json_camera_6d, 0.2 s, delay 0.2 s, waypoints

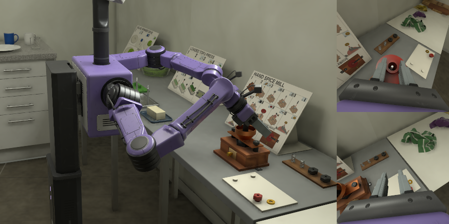R 326 63 1543, 72 64 26, 6 32 -95, 30. L 314 2 1830, 64 73 -24, -57 25 -78, 35. Base. Camera 784, 3 -95 -32
{"right": {"position": [0.326, 0.063, 1.543], "rotation": [0.689, -0.698, -0.196, 0.056, 0.320, -0.946], "gripper": 0.030}, "left": {"position": [0.314, 0.002, 1.830], "rotation": [0.507, -0.640, -0.577, -0.572, 0.251, -0.781], "gripper": 0.035}, "base": [0.000, 0.000, 0.000]}

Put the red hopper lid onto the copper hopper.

{"right": {"position": [0.326, 0.063, 1.543], "rotation": [0.693, -0.692, -0.202, 0.044, 0.320, -0.946], "gripper": 0.030}, "left": {"position": [0.315, 0.014, 1.834], "rotation": [0.507, -0.640, -0.577, -0.572, 0.251, -0.781], "gripper": 0.000}, "base": [0.000, 0.000, 0.000]}
